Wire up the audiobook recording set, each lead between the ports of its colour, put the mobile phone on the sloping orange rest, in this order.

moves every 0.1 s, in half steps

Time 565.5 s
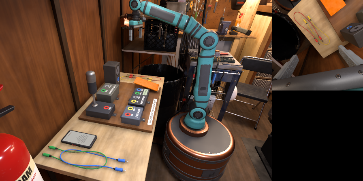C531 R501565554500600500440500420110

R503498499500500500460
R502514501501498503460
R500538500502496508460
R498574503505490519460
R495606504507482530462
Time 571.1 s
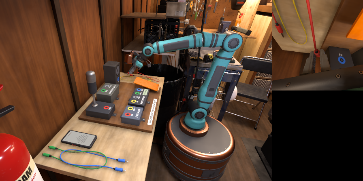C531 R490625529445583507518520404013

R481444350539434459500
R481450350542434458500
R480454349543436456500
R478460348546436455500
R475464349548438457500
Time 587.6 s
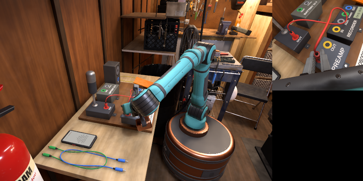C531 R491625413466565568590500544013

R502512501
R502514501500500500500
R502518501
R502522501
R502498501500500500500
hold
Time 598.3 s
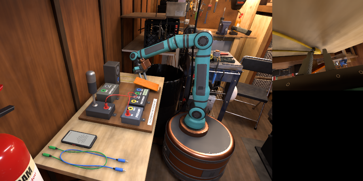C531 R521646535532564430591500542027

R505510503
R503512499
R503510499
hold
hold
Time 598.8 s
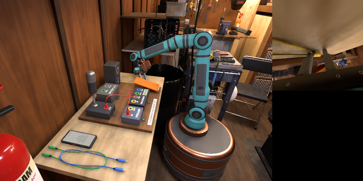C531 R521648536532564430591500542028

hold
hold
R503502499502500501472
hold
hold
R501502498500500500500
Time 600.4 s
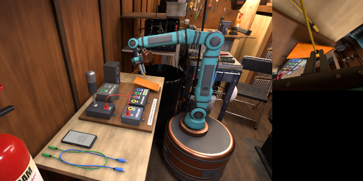C531 R517620517531586460579500561011

R479424381535460547500
R476434378533458553500
R476442375534458556500
R473452371532456559500
R471460367529454560500
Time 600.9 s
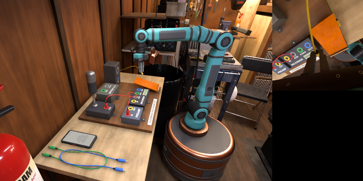C531 R511606490502600492554506584011

R467470362528452562500
R466478357525450562500
R464496351523448561500
R467512351518448558500
R474546369513450552500
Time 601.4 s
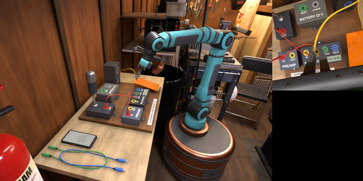C531 R502603458458591505517503598011

R484574396508454545500
R494590433502462534500
R500590462500472526500
R502576485501482514500
R502560497
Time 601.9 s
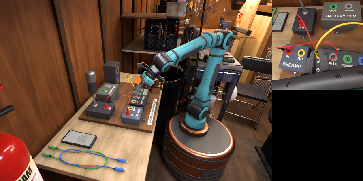C531 R500620443436577494490500600011

R502536501
R503516502
hold
hold
hold
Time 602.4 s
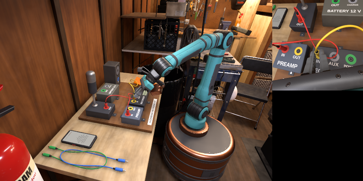C531 R500624443436577493489500599011

R502478501499500502500
R500456500
R503436499500500504500
R504436493500500504500
R512458477
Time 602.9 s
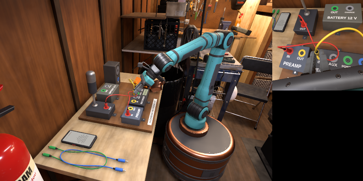C531 R500616443435576493489500599011

R519492465
R517528468
R508552486
R500556507
R492548525
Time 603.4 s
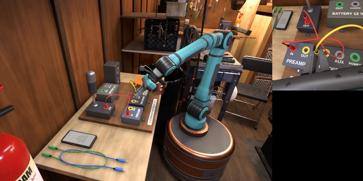C531 R501621438434575493489500599011

R484528542
R480512551
R489498529
R504494500
R510494483
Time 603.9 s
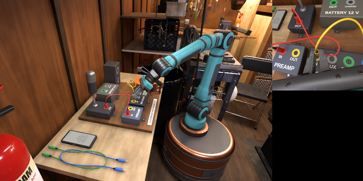C531 R499625445435575493489500599011

hold
hold
hold
hold
hold
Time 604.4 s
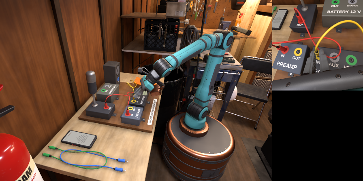C531 R499625443434575493489500599011

R503498502
R503502502
R503506502
R503508499
R503510499
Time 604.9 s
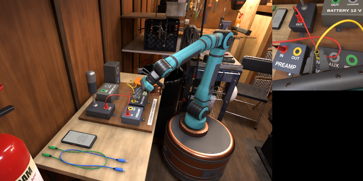C531 R499626443434575493489500599011

R503510499
R503512499
R503512499
R503514499
R503514499
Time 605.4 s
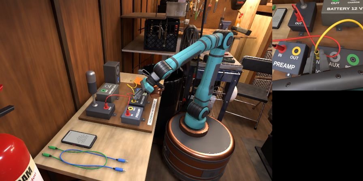C531 R500628443434574493489500599011

R502518501
R502522501
R502524501
R503522499
R503526499
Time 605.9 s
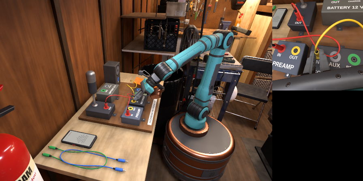C531 R500629443433573492489500599011

R502498501501500498500
R502498501500500496500
hold
hold
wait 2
R503496499501500498517
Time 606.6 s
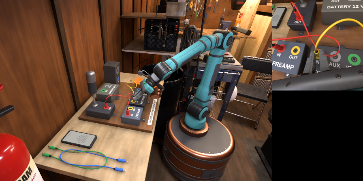C531 R499629443434575492489500599011

hold
hold
R503498502
R511490502
R526472504
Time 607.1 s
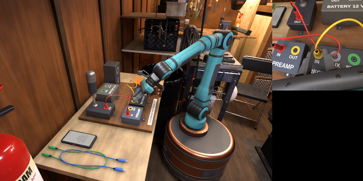C531 R500629443435575493489500599028

R547448503501504498500
R572422504504514490500
R585406519507522481500
R580396549509528470500
R560400586509532463500
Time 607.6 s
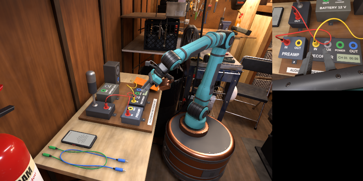C531 R513614447442581502500497600028

R535412620506534456500
R510436637503534453500
R494460648500532451500
R485484648496530449500
R480506647494526449500
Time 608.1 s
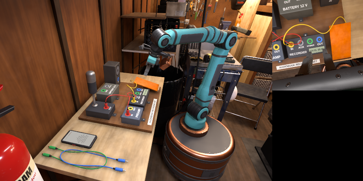C531 R517601475475596512521493597028

R477524645492524453500
R475542644489522453500
R476552642488520455500
R475564640486516458500
R476568635482514463500
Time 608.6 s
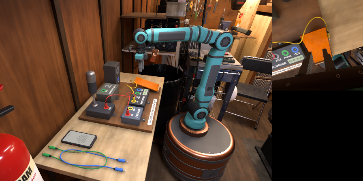C531 R511609506511599504534493594028

R476572628481512470500
R477570617481512474500
R481564601485508479500
R486556580486506484500
R493546554
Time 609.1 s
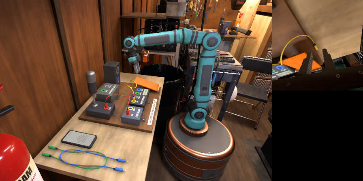C531 R507624530529595488539499592028

R496534533496502495500
R500518516
hold
hold
R503498499
hold
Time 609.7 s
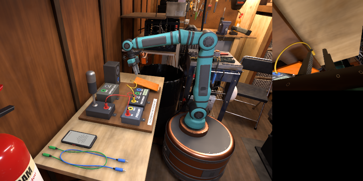C531 R506629534532594486540500592028

hold
R494500482504500509500
R485506463508500521500
R477514439513500532500
R475526430515500537500
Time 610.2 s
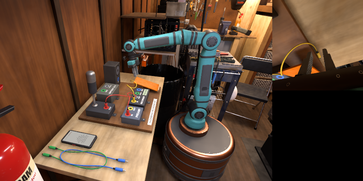C531 R503631527520598492540499592028

R478546444512500531500
R487560468507500519500
R493562489504500509500
R499548497
R503528502499500502500
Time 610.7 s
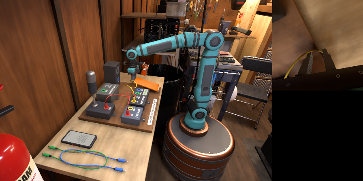C531 R500643521508600497540499592028

R504510509
R503502523498504496500
R505498534496504495500
R506498544495506492500
R508500545495508490500
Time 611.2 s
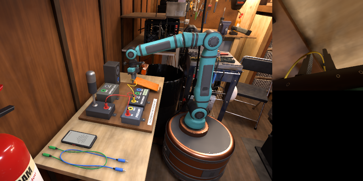C531 R500644527511599494543501590028

R513508541489516477500
R520518536481524465500
R529522529476530459500
R538518523472534457500
R547508515470534458500
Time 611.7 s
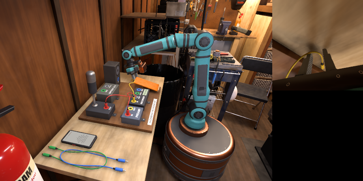C531 R506648534533591474560501580028

R555500510467534461500
R553496505471530466500
R547496503476526471500
R531496500484516481500
hold
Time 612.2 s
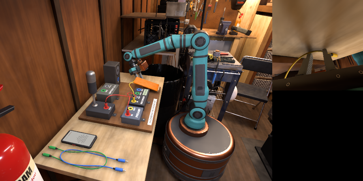C531 R515648535544575450575500566028

hold
hold
R502498501
hold
hold
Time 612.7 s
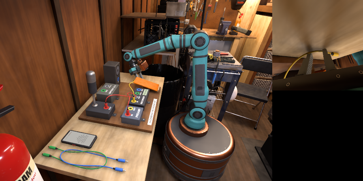C531 R515648535544574450575500566028

hold
R520498503502498504511
R538498507506496506500
R555498506507496507500
R559498503507494507500
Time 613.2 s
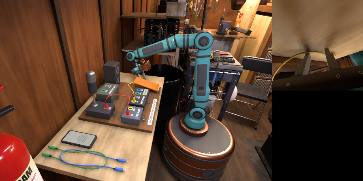C531 R521648536543577453574500568039

R559500499507496507500
R558500493507496507500
R552498492506496506500
R543500491
R526500495503498502500
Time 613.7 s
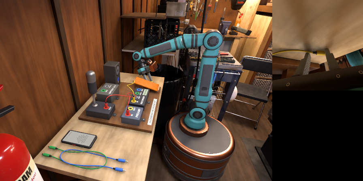C531 R532648534541581458572500570039

R514500497502500501500
hold
hold
hold
hold
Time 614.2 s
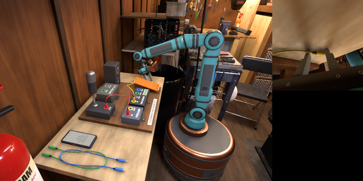C531 R533648534541581458572500570039

hold
hold
hold
hold
hold
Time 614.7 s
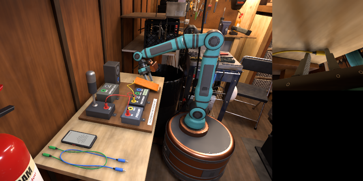C531 R533648534541581458572500570039

hold
hold
hold
R507498497501486503507
R510498495502474504500
R517500496504466505500
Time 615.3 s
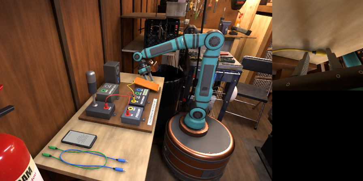C531 R534648534544582463565500576046

R518500497504468505500
R514500499502476504500
R510498499502484504500
hold
hold
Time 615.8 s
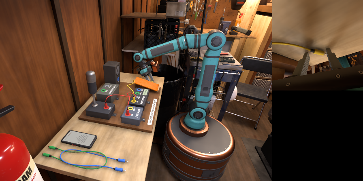C531 R536648533547584471553500585046

hold
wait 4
R503500499
hold
hold
hold
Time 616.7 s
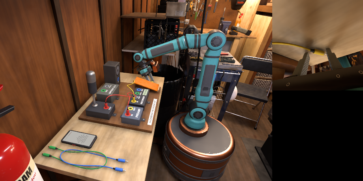C531 R536648533546584471553500585046

hold
hold
R503500499500500500460
R503500499500500500460
R501500498500500500462
hold
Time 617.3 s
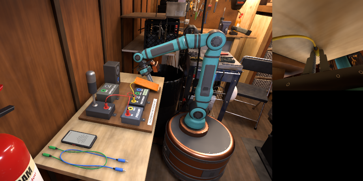C531 R536648533547584471553500585011

hold
hold
hold
hold
R498496499500504500500
R490492501500510500500
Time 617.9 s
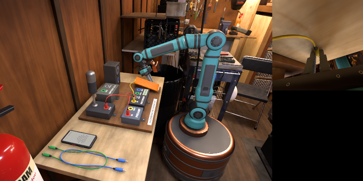C531 R536648533546584471554500584011

R487488502499514502500
R485488502499516502500
R490490501500512500500
R494494501500508500500
hold
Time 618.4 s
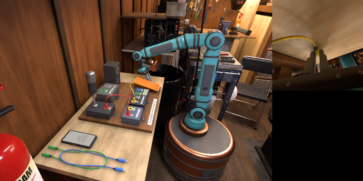C531 R533646534543584466561500579011

hold
R503498499
hold
R496486500502498501500
R486464501506498501500
R467440501524492507500
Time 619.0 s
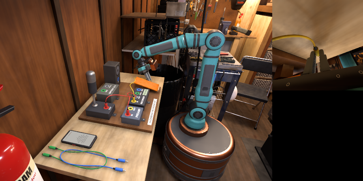C531 R531643534543585469561499579011

R445420497550482519500
R432412489569472537500
R427412481574464559500
R431418472565460577500
R433426464554460592500
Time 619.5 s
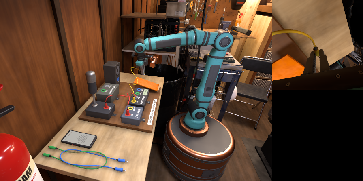C531 R516626531510597521547477585011

R437430450543462599500
R440432433534464605500
R444434407522460605500
R448436382507450603500
R458442357497446585500
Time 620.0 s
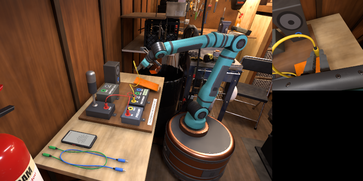C531 R502611513434569531533490594011

R468448342490452559500
R475458334489466533500
R479466335
R484474335496492507500
R488480336
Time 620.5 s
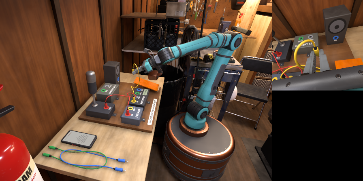C531 R497603478417554514516500599011

R489488334
R492494333500498500500
R496504334
R500518336
R501542348
